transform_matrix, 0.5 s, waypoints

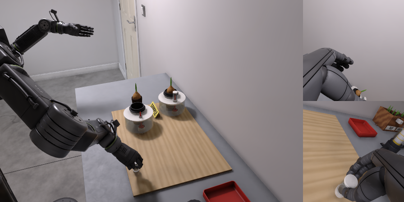R 361 -410 64, 26 10 -96, 34 -94 0, 18, tips 13 23 104, 20 54 105, 6 54 105, -8 34 51, -18 33 47. L 528 217 418, 27 -96 -3, -93 -27 27, 81, tips 13 10 103, 18 -89 104, 3 -89 105, -11 -90 102, -24 -88 86. Base. Camera 22 -961 746, 52 67 -53, 77 -63 -4
right matrix: 0.902 0.344 0.262 0.361 0.331 -0.939 0.096 -0.410 0.279 0.001 -0.960 0.064; gripper: 0.018; thumb: 0.013 0.023 0.104; index: 0.020 0.054 0.105; middle: 0.006 0.054 0.105; ring: -0.008 0.034 0.051; little: -0.018 0.033 0.047
left matrix: 0.264 -0.926 0.269 0.528 0.043 -0.267 -0.963 0.217 0.964 0.266 -0.031 0.418; gripper: 0.081; thumb: 0.013 0.010 0.103; index: 0.018 -0.089 0.104; middle: 0.003 -0.089 0.105; ring: -0.011 -0.090 0.102; little: -0.024 -0.088 0.086
base: 0.000 0.000 0.000

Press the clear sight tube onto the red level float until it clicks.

right matrix: 0.855 0.456 0.248 0.402 0.438 -0.890 0.128 -0.365 0.279 -0.001 -0.960 0.125; gripper: 0.003; thumb: 0.015 0.045 0.097; index: 0.018 0.044 0.102; middle: 0.005 0.042 0.100; ring: -0.008 0.035 0.048; little: -0.018 0.034 0.044
left matrix: 0.264 -0.926 0.269 0.528 0.043 -0.268 -0.963 0.218 0.964 0.265 -0.031 0.418
